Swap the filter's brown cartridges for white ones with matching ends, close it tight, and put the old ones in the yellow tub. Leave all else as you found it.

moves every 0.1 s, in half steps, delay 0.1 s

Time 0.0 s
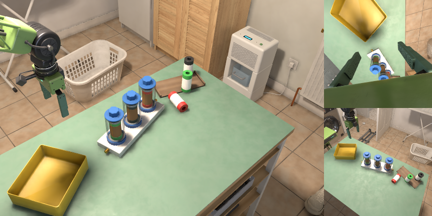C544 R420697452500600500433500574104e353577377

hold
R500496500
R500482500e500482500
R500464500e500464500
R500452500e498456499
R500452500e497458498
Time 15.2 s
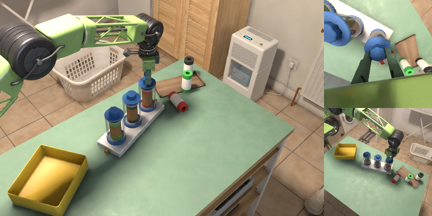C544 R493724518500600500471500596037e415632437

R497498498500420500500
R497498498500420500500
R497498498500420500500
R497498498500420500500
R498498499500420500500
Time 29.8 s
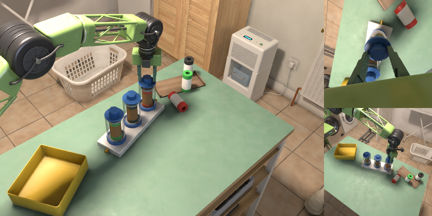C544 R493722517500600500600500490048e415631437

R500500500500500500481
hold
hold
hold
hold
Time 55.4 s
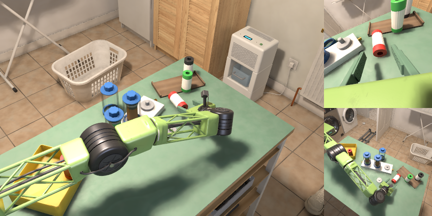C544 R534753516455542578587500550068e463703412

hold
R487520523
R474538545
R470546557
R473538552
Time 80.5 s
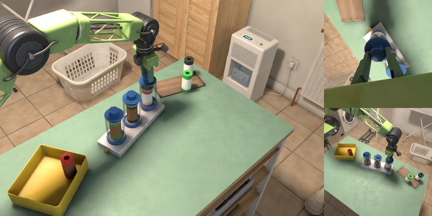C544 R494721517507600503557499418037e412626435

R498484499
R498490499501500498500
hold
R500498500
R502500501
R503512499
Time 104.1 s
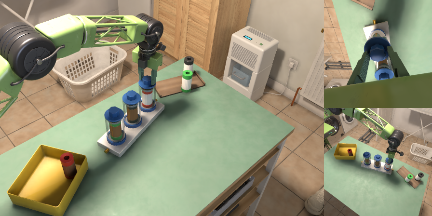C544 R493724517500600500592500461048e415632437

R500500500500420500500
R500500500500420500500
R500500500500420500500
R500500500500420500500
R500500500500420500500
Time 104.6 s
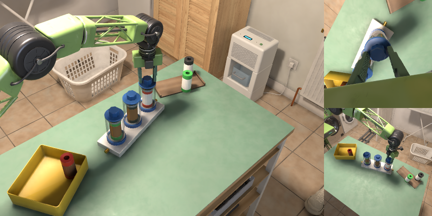C544 R493724517500600500593500536048e415632437

R500500500500420500500
R500500500500420500500
R500500500499422502500
R500500500499422502500
R500502500502420501500
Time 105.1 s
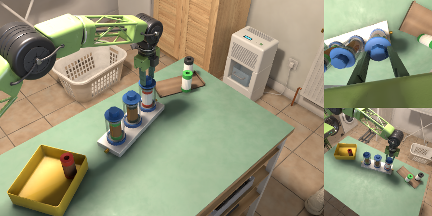C544 R493724517500600499542501591048e415632437

R500498500502420501500
R500498500500420500500
R500502500500420500500
R500500500500420500500
R500500500500420500500
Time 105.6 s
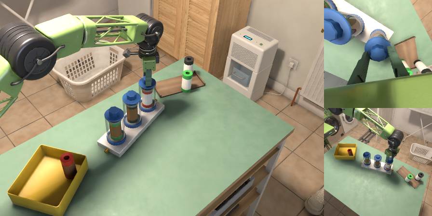C544 R493724517500600500459500591048e415632437

R500500500500422500500
R500500500500422500500
R500500500500420500500
R500500500500420500500
R500498500500420500500
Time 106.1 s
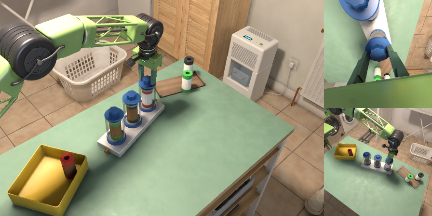C544 R493724517500600500410500544048e415632437

R500500500500420500500
R500502500500420500500
R500500500500420500500
R500500500500422500500
R500500500500422500500
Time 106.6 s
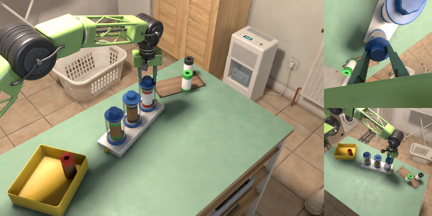C544 R493724517500600500407500462048e415632437

R500500500500420500500
R500500500500426500500
R500500500500454500500
hold
hold
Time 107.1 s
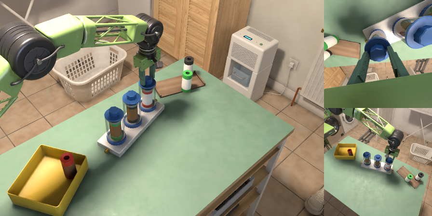C544 R493724517500600500438500421048e415632437

R500500500500500500482
hold
hold
hold
hold
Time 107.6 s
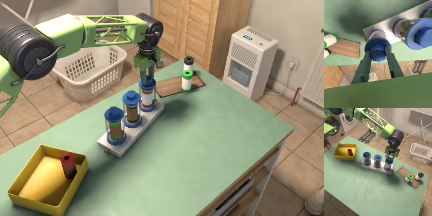C544 R493724517500600500438500421036e415632437

hold
R500500500500502500490
hold
hold
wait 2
R500500500500534500500
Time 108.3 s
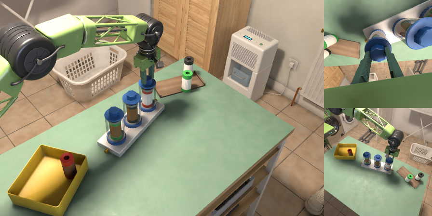C544 R493724517500600499438500422036e415632437

R500500500500568500500
R500500500500578500500
R500500500500580500500
R500500500500580500500
R500500500500580500500
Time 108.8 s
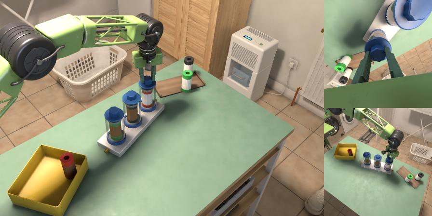C544 R493724517500600500402500482036e415632437

R500500500500580500500
R500500500500580500500
R500500500500580500500
R500500500500580500500
R500500500500578500500
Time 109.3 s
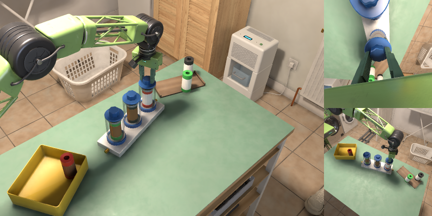C544 R493724517500600500417500556036e415632437

R500500500500578500500
R500500500500580500500
R500500500500580500500
R501500498500580500500
R501500498500580500500
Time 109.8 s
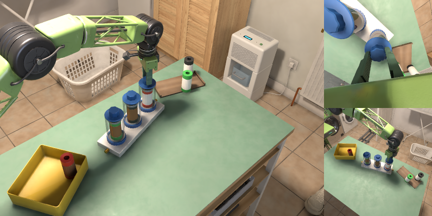C544 R493724517500600500479500598036e415632437

R501500498500580500500
R500500500500580500500
R501500498500580500500
R501500498500580500500
R501500498500580500500
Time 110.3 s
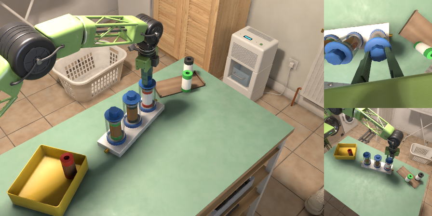C544 R493724518500600500554500584036e415632437

R501500498499580502500
R501500498499580502500
R501500498498578499500
R501500498498572499500
R499500497499566502500
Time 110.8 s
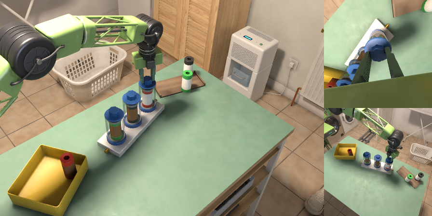C544 R493724518500600500597500526036e415632437

R499500497499562502500
R501500498500560500500
R501500498500542500500
R500500500
R500500500500510500500
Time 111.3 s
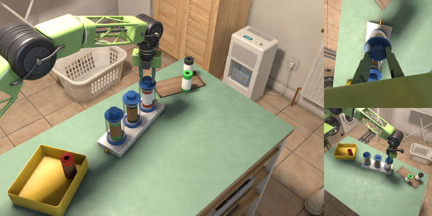C544 R493724517500600500599500487037e415632437

hold
R500500500500506500521
hold
hold
hold
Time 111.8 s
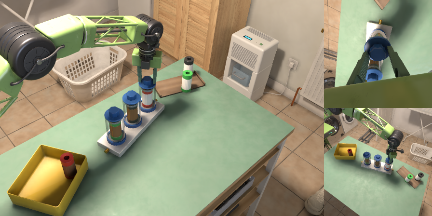C544 R493724517500600500599500485058e415632437

hold
hold
R498458496500506500500
R492422487500512500500
R473430458500518500500
R456468430499522502500
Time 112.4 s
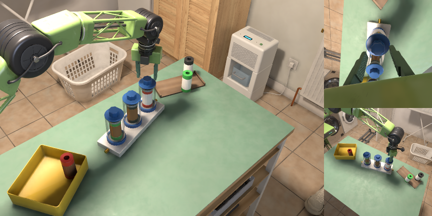C544 R491714515500600500598500478058e412623432

R447488414500524500500
R445492413500522500500
R447494414499522502500
R448496412499522502500
R446496411500522500500
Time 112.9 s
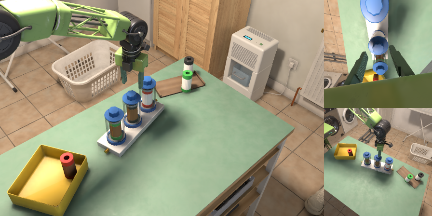C544 R475711489500600500590500456058e400599416

R447498414498522499500
R452510425497520501500
R460522437499516502500
R477518463499510502500
hold
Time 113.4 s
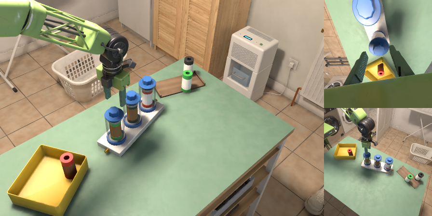C544 R464714471500600500581500442058e393587405

R500500500
hold
R502504501
R502522501
R500538500
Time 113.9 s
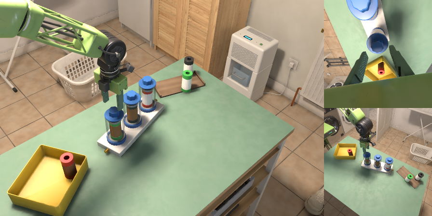C544 R464715471500600500581500441058e393588406

R499546502
R499544502
R501528503
R500508500
hold
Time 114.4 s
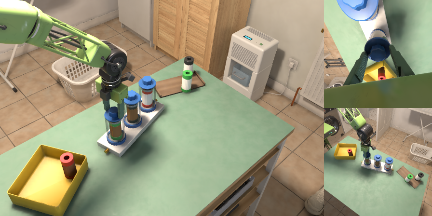C544 R464725471500600499581500441058e396592409

R500500500500500500472
R500500500
hold
hold
hold
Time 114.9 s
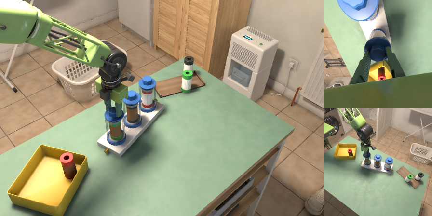C544 R464724471500600499581500441039e396592409

hold
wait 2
R500500500500466500500
R500500500500432500500
R500498500500420500500
R500498500500420500500
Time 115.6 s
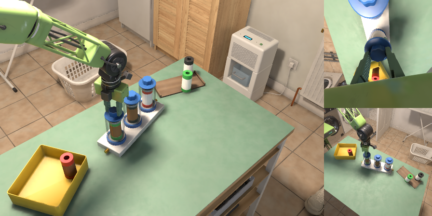C544 R464724471500600499595500470038e396592409

R500498500500422500500
R500498500502422501500
R500498500502422501500
R500498500500422500500
R500498500500422500500
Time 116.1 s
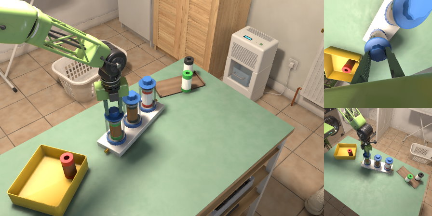C544 R464724471500600500590500544038e396591408

R500498500500422500500
R500498500500422500500
R500500500500422500500
R500500500500422500500
R500500500500422500500
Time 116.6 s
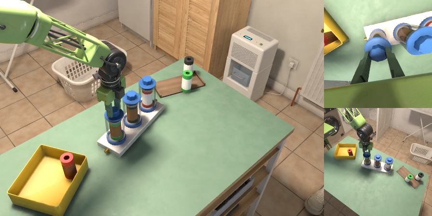C544 R464724471500600500535500594038e396591408

R500500500500422500500
R500500500500422500500
R500500500500422500500
R500500500500422500500
R500500500500422500500
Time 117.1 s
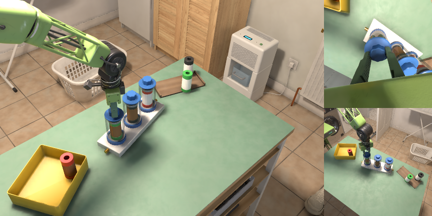C544 R464724471500600500454500589038e396591408

R500500500500422500500
R500498500500422500500
R500498500500422500500
R500498500500422500500
R500498500500422500500
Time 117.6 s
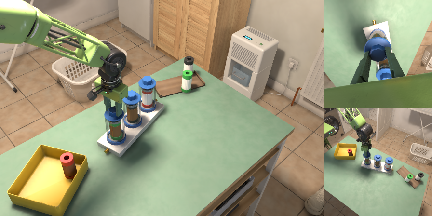C544 R464724471500600500406500534038e396591408

R500498500500422500500
R500498500500422500500
R500498500500422500500
R500498500500422500500
R500498500500422500500
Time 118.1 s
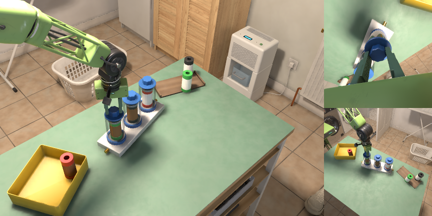C544 R464724471500600500406500467038e396591408

R500498500500422500500
R500498500500422500500
R500498500500422500500
R500500500500420500500
R500500500500420500500
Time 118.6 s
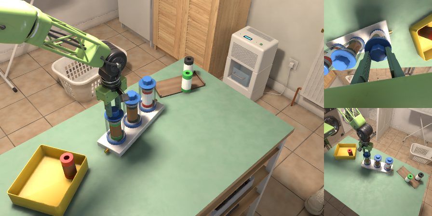C544 R464724471500600500454500411038e396591408

R500500500500422500500
R500500500500422500500
R500500500500422500500
R500500500500422500500
R500500500500428500510
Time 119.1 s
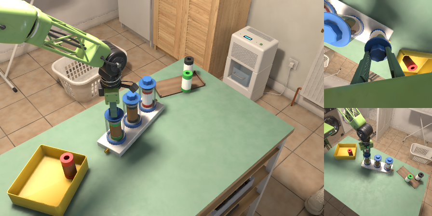C544 R464724471500600500528500404038e396591408

R500500500500456500500
hold
R500500500500498500500
R500500500500506500500
R500500500500534500500
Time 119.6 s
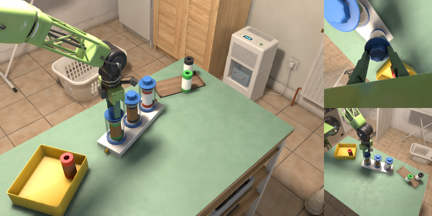C544 R464724471500600500552500415048e396591408

R500500500500564500500
R501498498500576500500
R501498498500578500500
R500500500500580500500
R501502503500580500500
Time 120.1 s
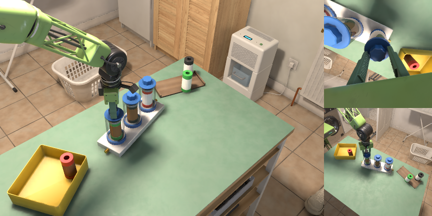C544 R464723471500600500492500400048e396591408

R500500500500578500500
R500500500500578500500
R500500500500578500500
R500500500500578500500
R500500500500580500500
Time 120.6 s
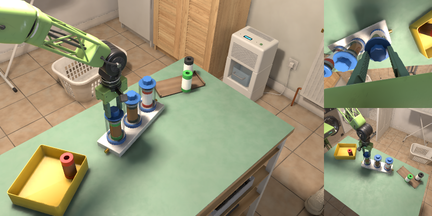C544 R464724471500600500426500433048e396591408

R500500500500580500500
R500502500500578500500
R500500500500578500500
R500498500499578502500
R500500500499578502500
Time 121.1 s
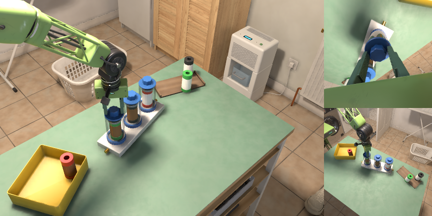C544 R464724471500600500401500511048e396591408

R500500500500578500500
R500500500500578500500
R500500500500580500500
R500500500500580500500
R500500500500578500500
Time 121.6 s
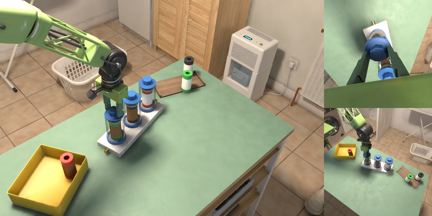C544 R464724471500600500430500571048e396591408

R500500500500578500500
R500500500500578500500
R500500500500578500500
R500500500500578500500
R500500500500580500500
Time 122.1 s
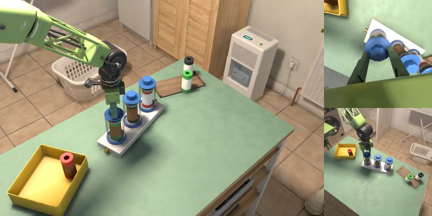C544 R464724471500600500498500600048e396591408

R500500500500580500500
R500500500500578500500
R500500500500578500500
R500498500500566500500
R500500500500534500500
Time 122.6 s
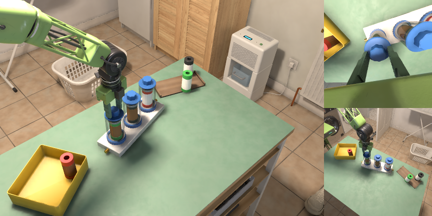C544 R464724471500600500567500574048e396591408

hold
hold
R500500500500500500482
hold
hold
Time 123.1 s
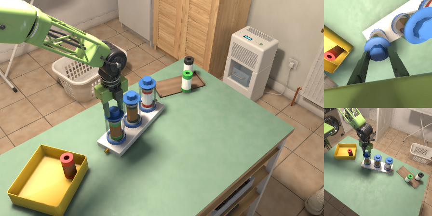C544 R464724471500600500573500568040e396591408

hold
hold
hold
R500500500500500500490
hold
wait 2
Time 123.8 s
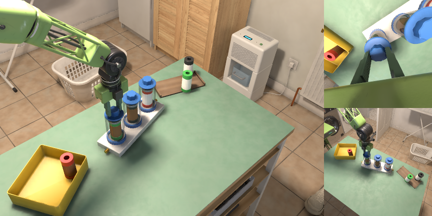C544 R464724471500600500573500568037e396591408

hold
R500500500500466500500
R500500500500432500500
R500500500500422500500
R500500500500422500500
R500500500500422500500
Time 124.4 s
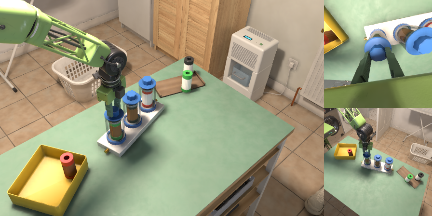C544 R464724471500600500526500597037e396591408

R500500500500422500500
R500500500500420500500
R500500500500420500500
R500500500500422500500
R500500500500422500500
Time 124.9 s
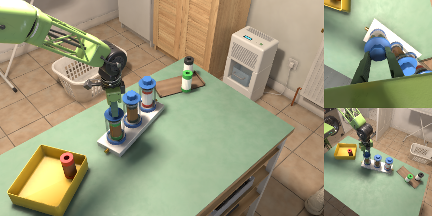C544 R464724471500600500459500591037e396591408

R500500500500422500500
R500500500500422500500
R500500500500420500500
R501500498500420500500
R501500498500422500500
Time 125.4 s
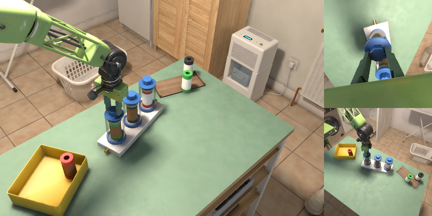C544 R464723471500600500407500538037e396591408

R500500500500422500500
R500500500500422500500
R501500498500422500500
R501500498500420500500
R501500498500420500500
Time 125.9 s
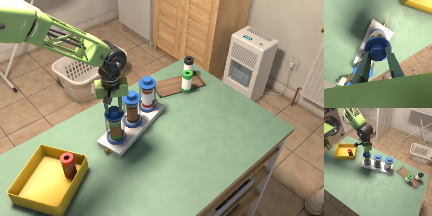C544 R464723471500600500407500464037e396591408

R501500498500422500500
R501500498500422500500
R501500498500422500500
R503500499500422500500
R503500499500422500500
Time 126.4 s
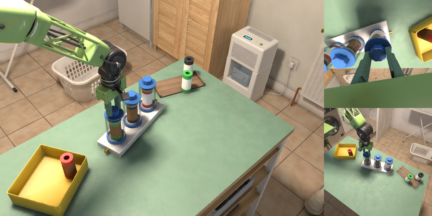C544 R464723471500600500458500409037e396591408

R503500499500420500500
R503500499500420500500
R503500499500422500500
R503500499500422500500
R502500501500434500511
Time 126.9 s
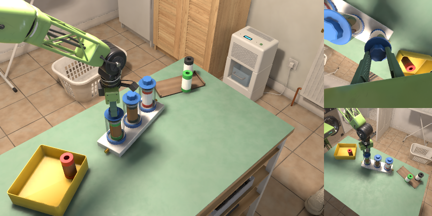C544 R464723471500600500539500408037e396591408

R502500501500466500500
R503500499500490500500
hold
R500500500500514500500
R499500502500544500500
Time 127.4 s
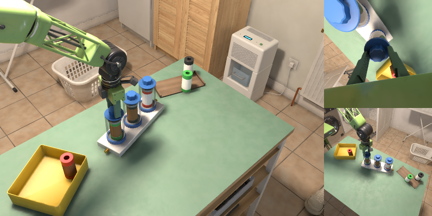C544 R464723471500600500552500415049e396591408

R500500500500570500500
R500500500500578500500
R500500500500578500500
R500500500500578500500
R500500500500580500500
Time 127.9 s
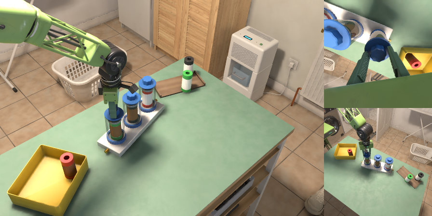C544 R464723471500600500488500401049e396591408

R500500500500580500500
R500500500500578500500
R500500500500578500500
R500500500500578500500
R500500500500578500500
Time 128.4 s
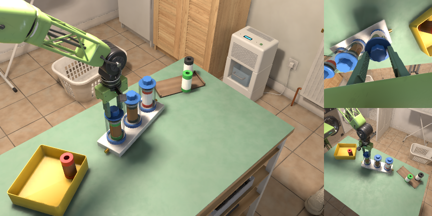C544 R464723471500600500423500437049e396591408

R500500500500580500500
R500500500500580500500
R500500500500578500500
R500500500500578500500
R500500500500578500500
